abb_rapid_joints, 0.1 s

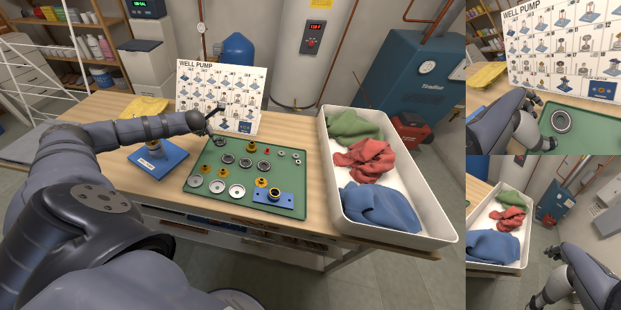R joints -21 123 22 116 89 -47 49, 516 -325 274, 0 0 -100, 100 0 0, 96, tips 15 -12 123, 21 106 124, 4 106 125, -13 107 122, -28 104 102. L joints 32 73 -47 104 32 -64 108, 549 472 60, 33 -18 -93, -48 -88 0, 46, tips 15 -5 124, 15 -88 125, 7 -43 74, -10 -40 66, -21 -39 60. Torso joints 714. Base. Head 36 47. Camera 115 47 585, 55 40 -73, 59 -81 0
T_ROB_R: MoveAbsJ [-21.1,123.0,21.8,116.1,88.9,-46.6,49.1], vmax, fine, tool0;
T_ROB_R: g_MoveTo 96.0;
T_ROB_R: Set_thumb [14.9,-12.0,123.1];
T_ROB_R: Set_index [21.1,105.6,124.2];
T_ROB_R: Set_middle [3.9,106.3,125.3];
T_ROB_R: Set_ring [-12.5,106.7,121.6];
T_ROB_R: Set_little [-28.2,104.3,102.2];
T_ROB_L: MoveAbsJ [32.3,73.3,-46.7,103.5,32.4,-63.7,107.6], vmax, fine, tool0;
T_ROB_L: g_MoveTo 45.7;
T_ROB_L: Set_thumb [15.3,-5.1,124.4];
T_ROB_L: Set_index [14.7,-88.3,125.2];
T_ROB_L: Set_middle [6.5,-43.3,73.8];
T_ROB_L: Set_ring [-9.8,-40.3,65.8];
T_ROB_L: Set_little [-21.3,-38.8,59.7];
Set_torso [714.3];
Set_base [0.0,0.0,0.0];
Set_head [35.9,47.1];

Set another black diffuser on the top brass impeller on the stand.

T_ROB_L: MoveAbsJ [32.6,72.2,-46.8,102.7,31.9,-63.8,107.3], vmax, fine, tool0;
T_ROB_L: g_MoveTo 46.2;
T_ROB_L: Set_thumb [15.2,-5.1,124.3];
T_ROB_L: Set_index [14.7,-88.4,125.2];
T_ROB_L: Set_middle [6.2,-43.7,73.7];
T_ROB_L: Set_ring [-9.8,-40.2,65.9];
T_ROB_L: Set_little [-21.1,-38.8,59.7];
Set_head [35.8,47.1];
